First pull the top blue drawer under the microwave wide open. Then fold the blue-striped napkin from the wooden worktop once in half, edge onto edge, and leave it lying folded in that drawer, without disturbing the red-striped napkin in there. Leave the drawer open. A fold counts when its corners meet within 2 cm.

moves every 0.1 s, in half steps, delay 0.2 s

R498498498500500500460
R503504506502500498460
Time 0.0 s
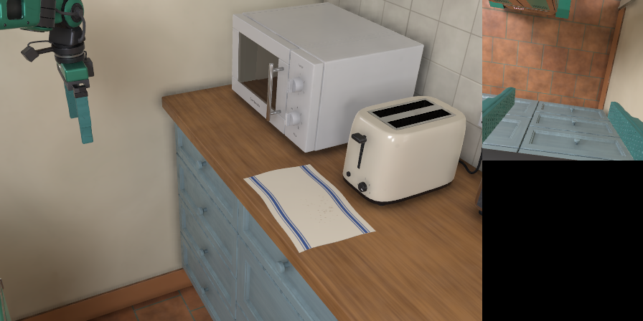C532 R408652529500600500456500590128e370555434

R512514517503500494460
R525530534505500489500
R541546552508500483460
R550556564510500479472
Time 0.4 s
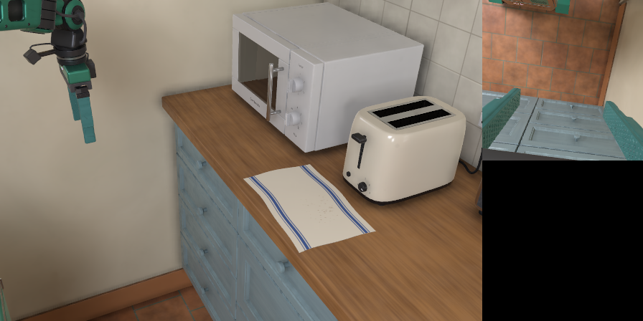C532 R411656533504600502456500590088e371556437

R555560569510500477500
R557562573512500475500
R559562573514500475500
R557560573514500475500
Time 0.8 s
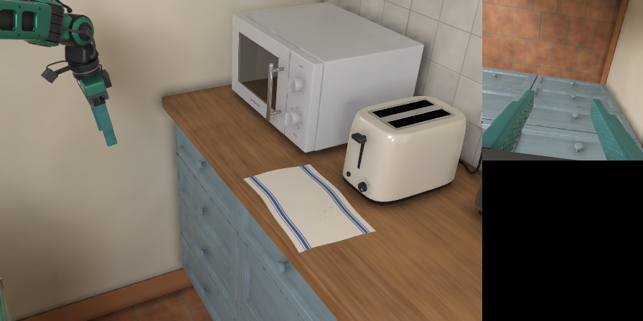C532 R422669547519598509456500590060e374560451

R557560573512500475500
R557560573512500475500
R559560571514500477500
R557560573514500477500
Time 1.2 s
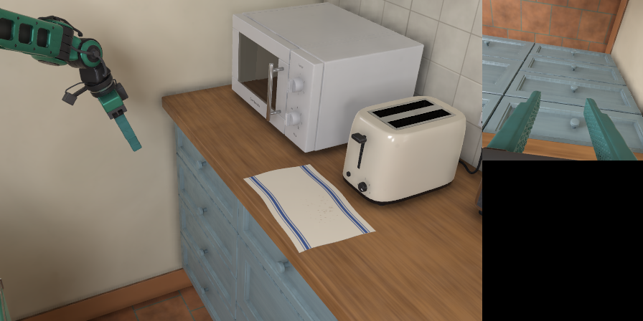C532 R435682563535592517456501590060e377566466

R557560573514500475500
R557560573514498475500
R557558573514498475500
R555554569512500477500
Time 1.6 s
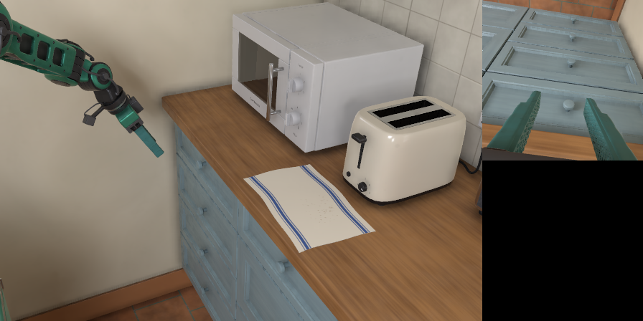C532 R447695578550583525456500590060e379577483

R548550564510500479500
R541540552510500483500
R525526536509500487500
R514512519505500491500
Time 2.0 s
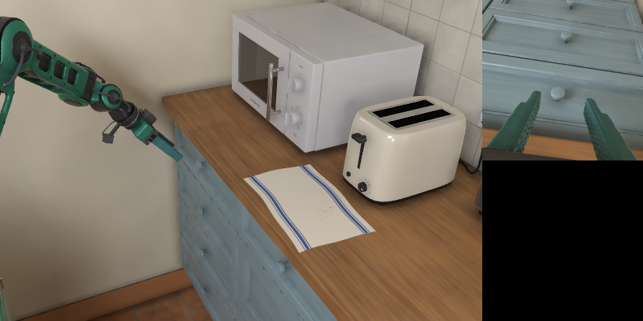C532 R458706591561573530456500590060e381590497

hold
hold
hold
hold
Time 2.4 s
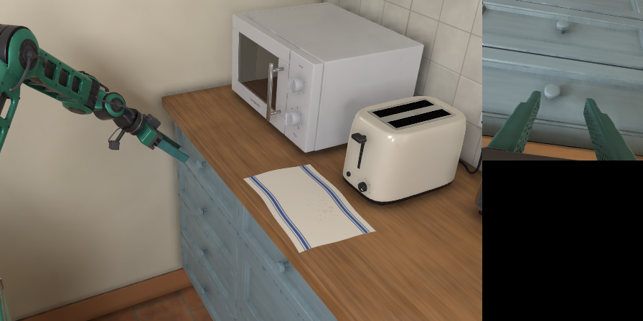C532 R460708594564571531456500590060e381593500

hold
hold
R496496498
hold
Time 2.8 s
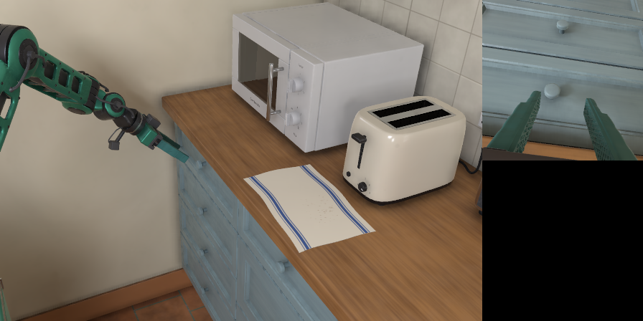C532 R460708594564571531456500590060e381593500

hold
hold
R510510499
R526524500
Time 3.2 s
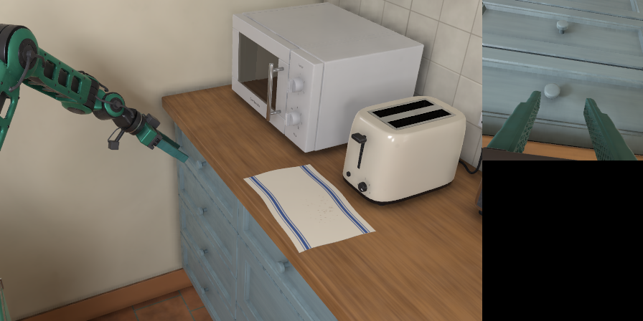C532 R459708594564571531456500590060e381593500

R542538500
R546540502e537552531
R538536502
R526526502
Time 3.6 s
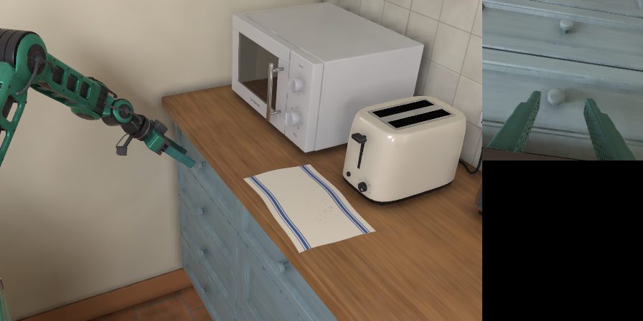C532 R467715594564571531456500590060e385598503

R518516502
R513510505
R504506504
hold
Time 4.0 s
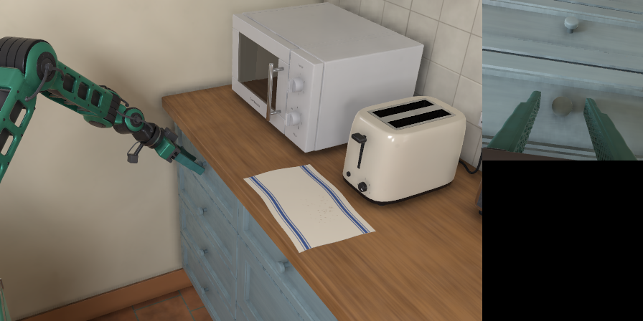C532 R472720595564571531456500590060e388602505

hold
R498496498500500500460
R498496498500500500460
R498498498500500500460
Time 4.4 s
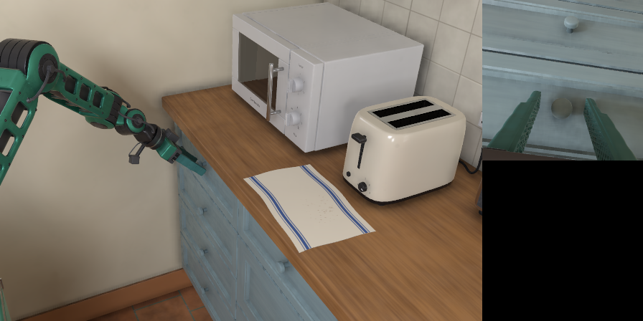C532 R472720595563571531456500590060e388602506

hold
R498498498500500500460
R498498500500500500490
R496498498500500500490
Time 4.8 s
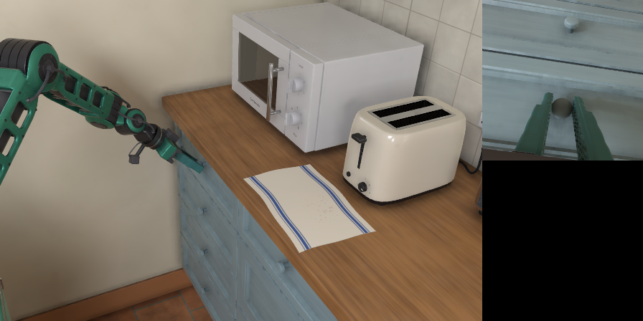C532 R472720595563571531456500590028e388602506

R485496493500500500490
R471496487498500502500
R447496475498500504500
R424496463497500506500
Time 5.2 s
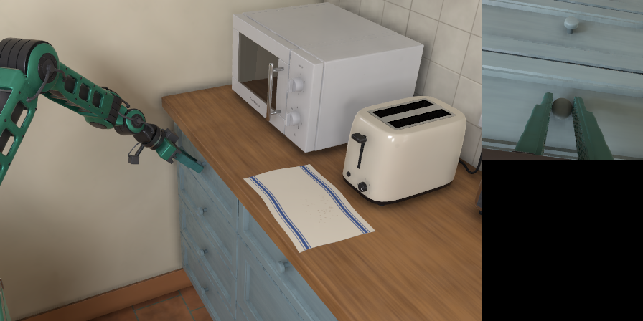C532 R471720595563571531456500590028e387601505

R412496456495500509500
R416496460495500507500
R414496458497500506500
R412496456497500506500
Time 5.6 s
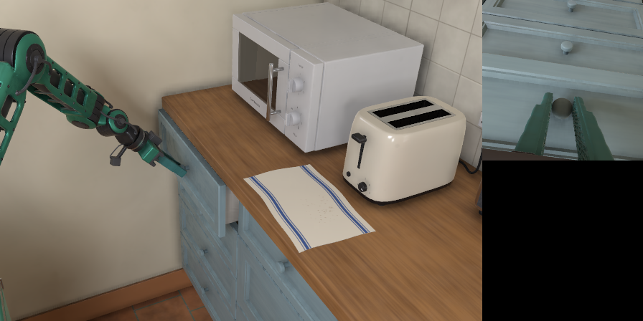C532 R455720587560574530456500590028e381594501

R412496456497500506500
R413496456497500506500
R413496456495498507500
R416496458495498507500
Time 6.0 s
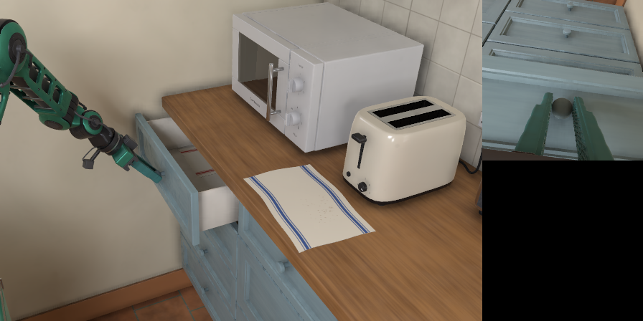C532 R437720578557577528456499590028e375587496

R414496458495500507500
R416496458497500506500
R416496458495500507500
R412496456495500507500
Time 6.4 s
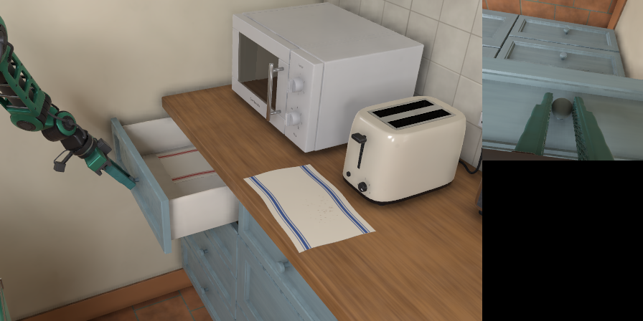C532 R420720569553581527456500590028e369582491

R413496456497500506500
R413496456496498504500
R416496458495498507500
R416496458495500507500
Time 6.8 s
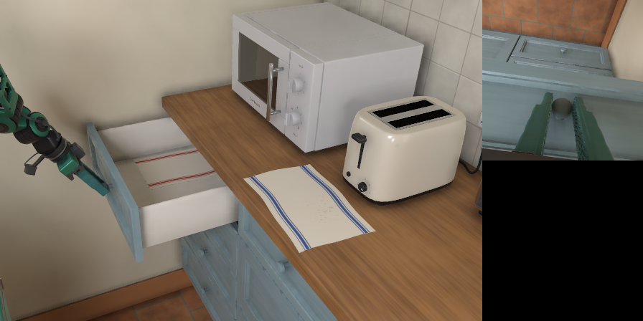C532 R402720560549584525456500590028e363578486

R424496461496500504500e481494492
R433496466496500504500e483496494
R453496474
R470496483
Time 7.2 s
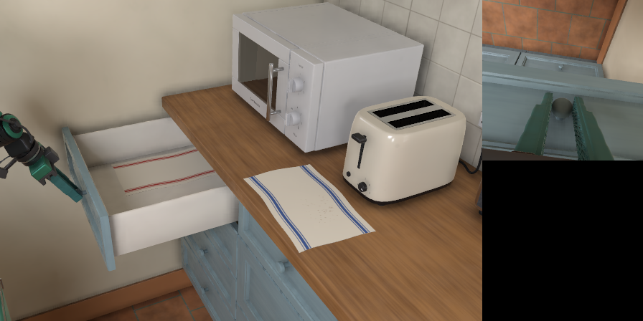C532 R386720553545586523456500590028e357575482

hold
R496496496
hold
hold
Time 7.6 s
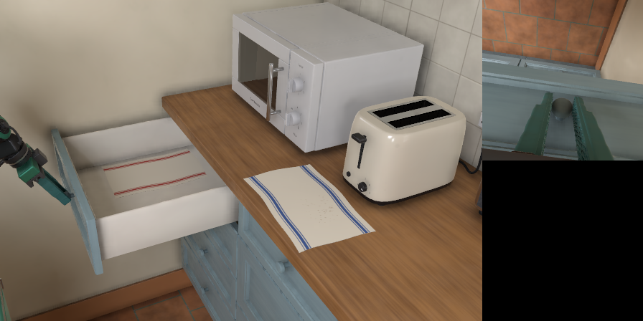C532 R382720551545587522456500590028e356574481

R498496498
hold
hold
hold
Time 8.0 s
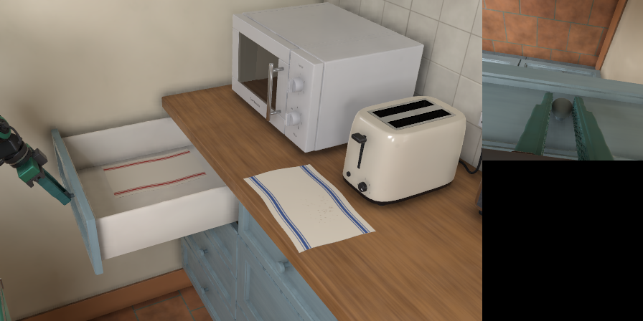C532 R382720551545587522456500590028e356574481

R500498500500500500517
hold
hold
hold
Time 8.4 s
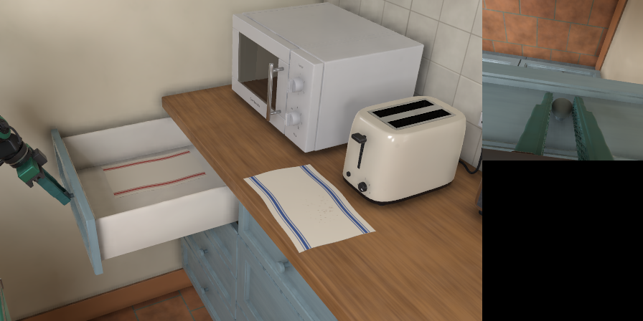C532 R382720551545587522456500590028e356574481

hold
R496486498
R494468497
R491440495
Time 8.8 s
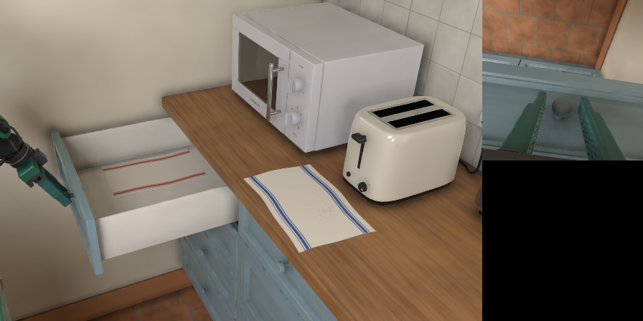C532 R382719551545587522456500590045e356574480

R489416495
R491396495
R500390498500502500500
R519394492
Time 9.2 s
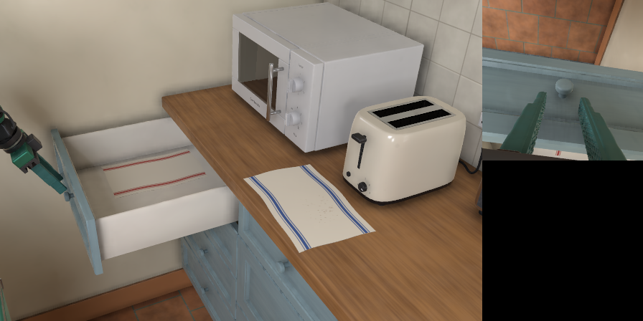C532 R381703550545587523456500590045e356566468

R543404484
R570426471498502498500
R587448464
R595464459500502500500
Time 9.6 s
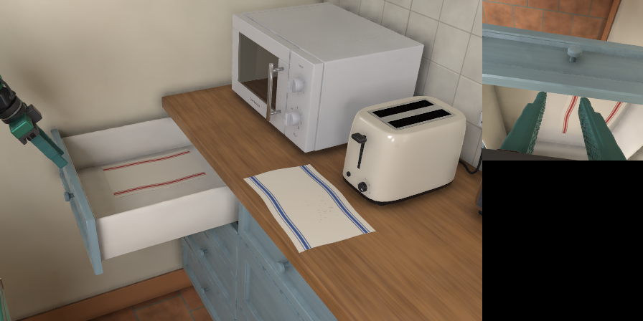C532 R389683546545587522457500590045e360560452

R598464455
R596466457500502500500
R598466457
R595468459
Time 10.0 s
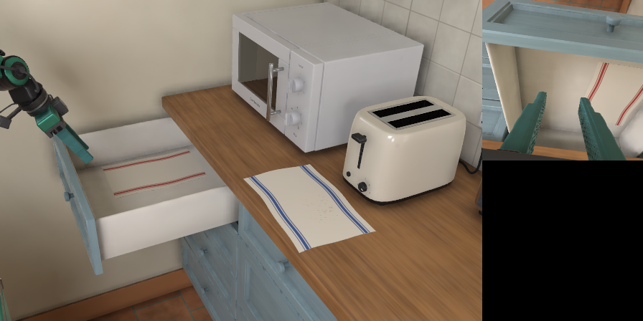C532 R411675537545587521458500591045e364556440

R600466454
R600466454500502498500
R600464456
R597466459
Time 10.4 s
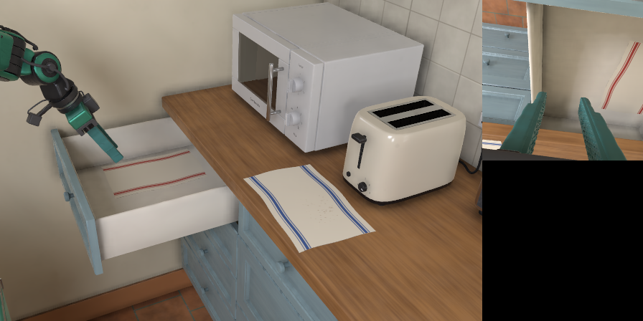C532 R432669528545587521458500591045e366555432

R596466457
R594466457500502500500
R596466457
R596466457
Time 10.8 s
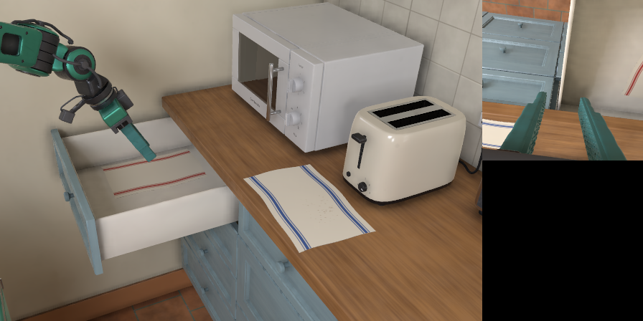C532 R453662520545587520459500591045e368554427

R598466455
R598466457
R597466459502502498500
R596466457
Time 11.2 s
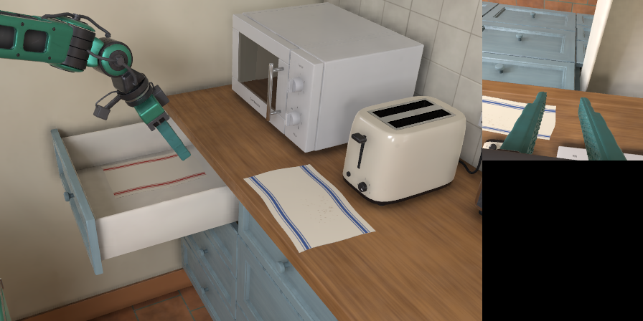C532 R475655511545587520459500591045e372554428

R594466457
R596466457
R597466459500502500500
R591468459
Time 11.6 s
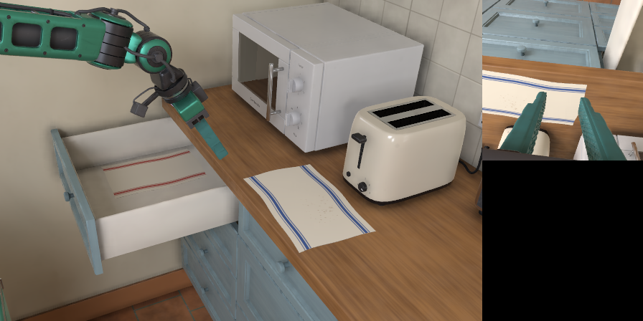C532 R496648502545587520460500592045e378556431

R585470462
R567476470e562522542
R542484480
R519488490
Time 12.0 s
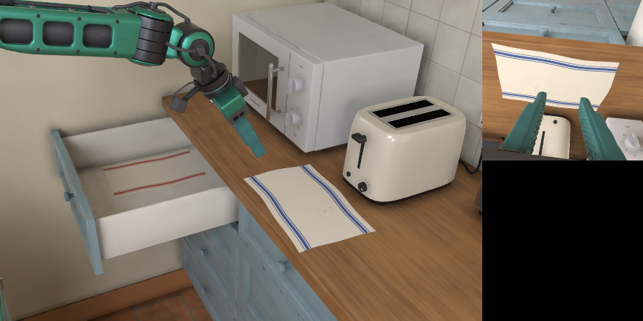C532 R514643494545587520461500592045e388558436

hold
hold
hold
hold
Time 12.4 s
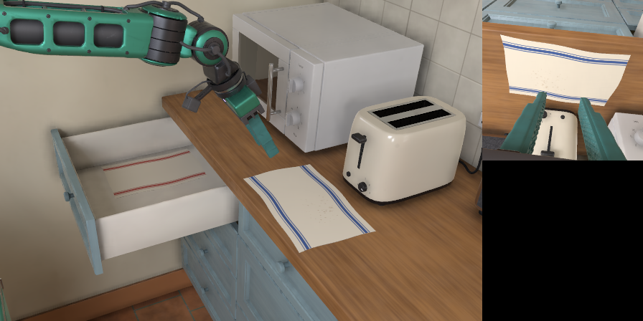C532 R517642492545587520461500592045e389559437

hold
hold
R496498500
hold
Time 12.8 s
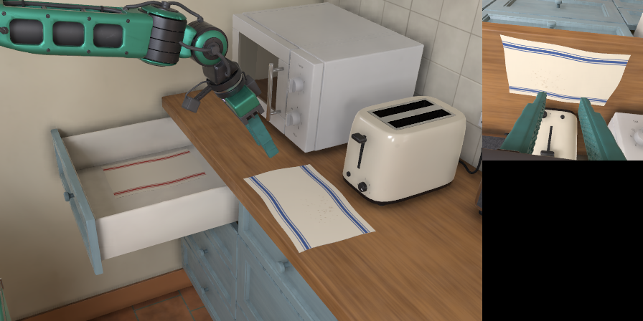C532 R517642493545587520461500592045e389559437

hold
hold
R508510503500500496540
R523528510501500494540
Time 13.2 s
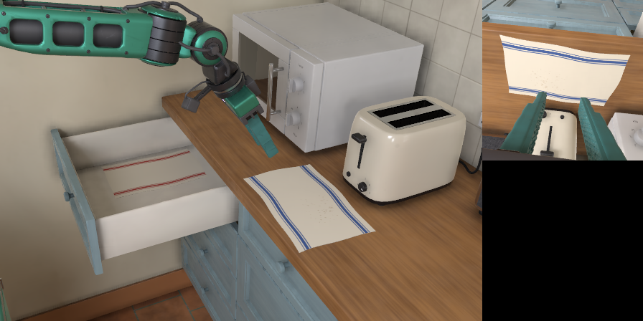C532 R517642493545587520461500592045e389559437

R540550516503500492540
R550564519505502489540
R557572525505500487540
R559574527505500487540
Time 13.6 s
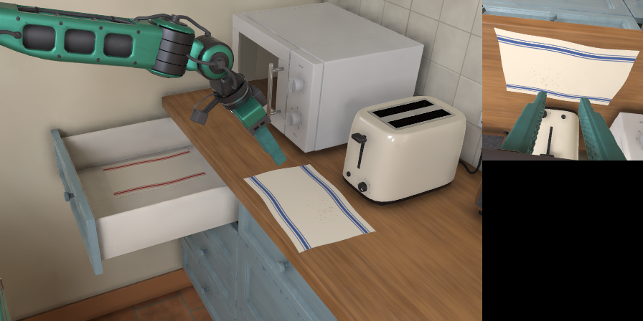C532 R525652496550584521461500592068e395561442

R559574525505500487540
R554570521505500487540
R542562518505500489533
R527550512503500492500
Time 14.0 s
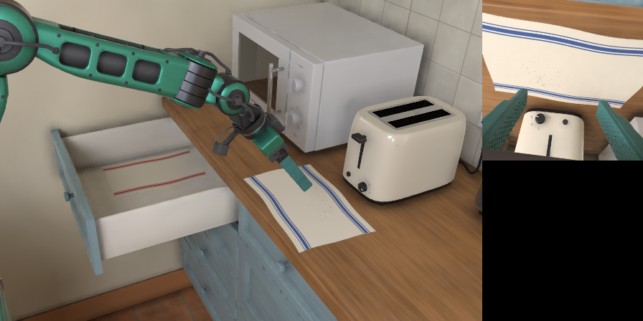C532 R538668501557579524461500592125e406568450

R519542506
R513540505
R508536503
R504530502
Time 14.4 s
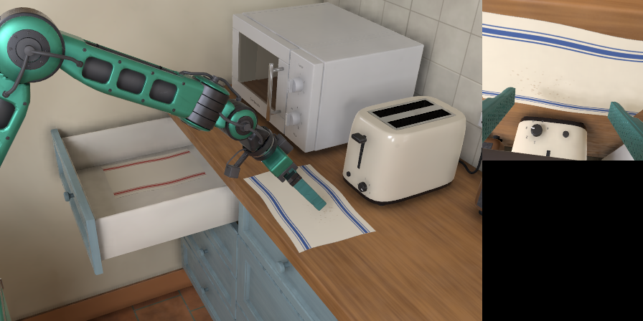C532 R543678503559577525461500592128e413573454

R500514500
R498504500
hold
hold
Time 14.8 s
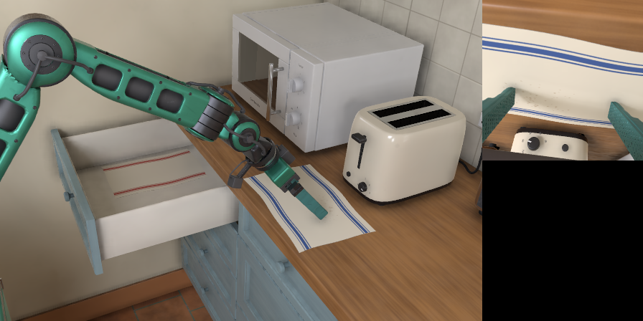C532 R544683504560576525461500592128e415575456

hold
R498500500
R498502500
R498504498
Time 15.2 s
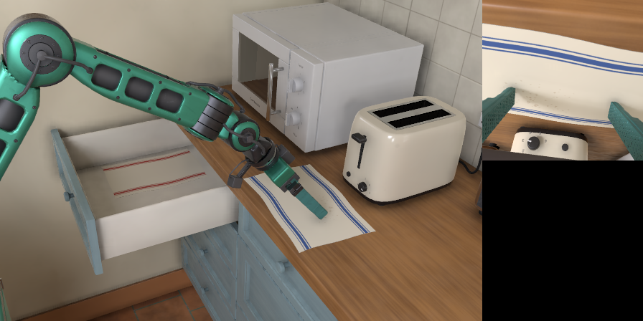C532 R544683504560576525461500592128e415575456

R498506498
hold
hold
R498504498500500500490
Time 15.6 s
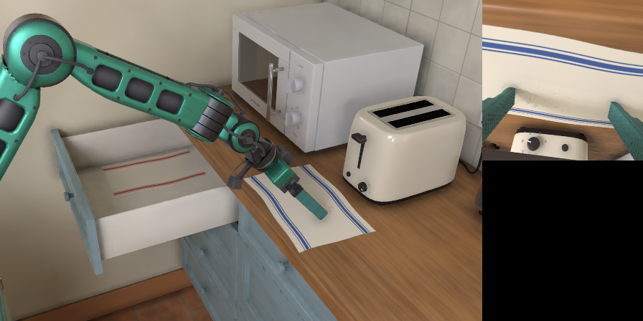C532 R544683504560576525461500592128e415575456

R498504498500500500490
R498504498498500502490
hold
R498504498500500500490
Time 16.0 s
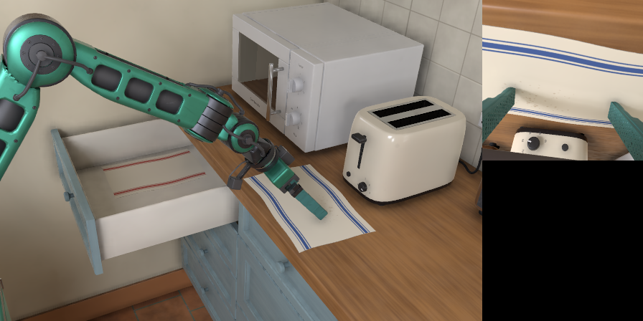C532 R544683504560576525461500592119e415575456

R498504498500500500490
R498504498498500500490
R498504498498500502490
R498504498500500502490
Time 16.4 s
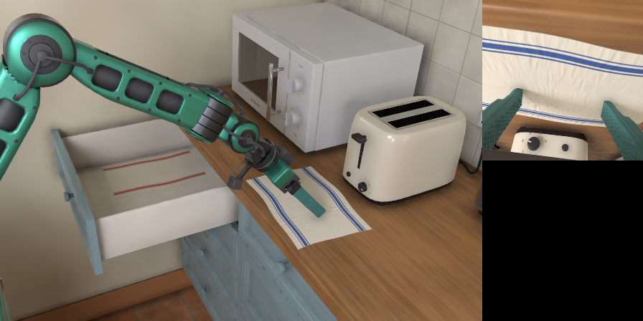C532 R544683504560576525461500592099e415575456

R498504498500500500490
R496504500500500500490
R496504500498500500490
R496506498498500502490
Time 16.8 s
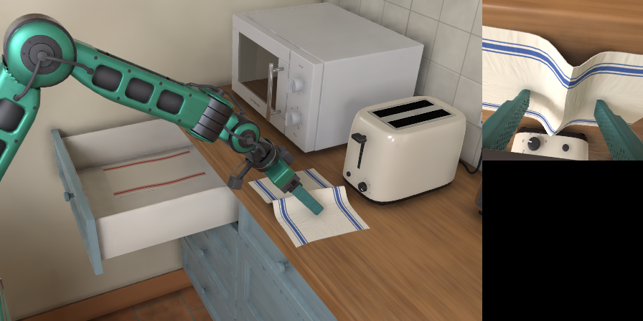C532 R544683504560576525461500592079e415575456

hold
R498504496500500500497
hold
hold
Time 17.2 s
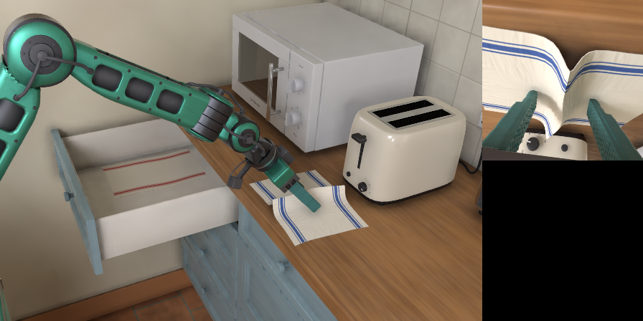C532 R544683504560576525461500592067e415575456

hold
R498488498498500502490
R498480498498502502490
R498482500500502500460
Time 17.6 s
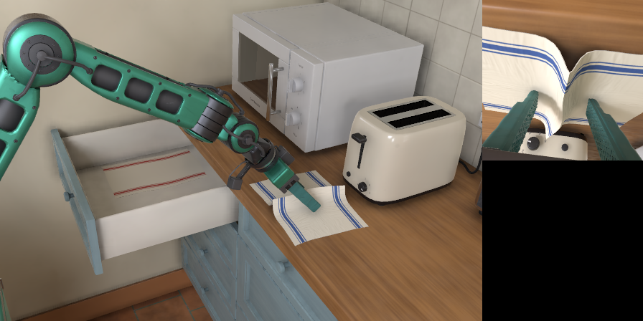C532 R544683504560576525461500592057e415574455

R498494500500500500460
R498496498500500500460
hold
hold
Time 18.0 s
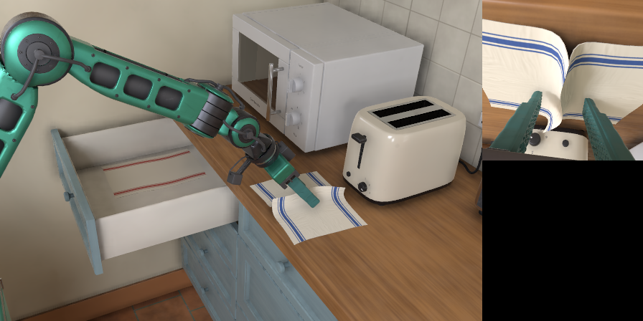C532 R544681504559577525462500592057e414574455

R498498500500500500473
hold
R498496498
R494482497
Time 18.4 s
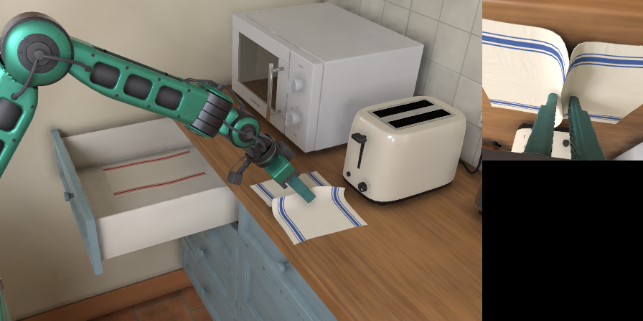C532 R544681504559577524462500592017e414574455

R489466495
R485446493
R481430494
R479420492
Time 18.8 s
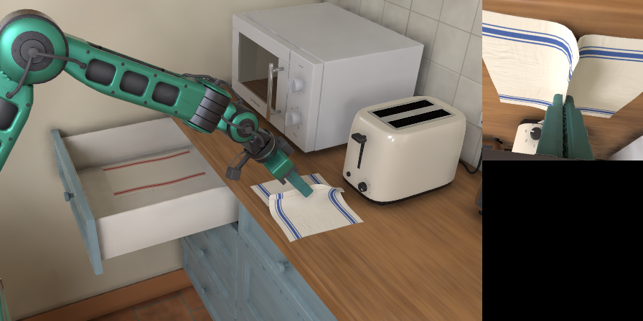C532 R542675503559577525462500592002e411571453

R477418492
R479424490
R481430492
R485446493
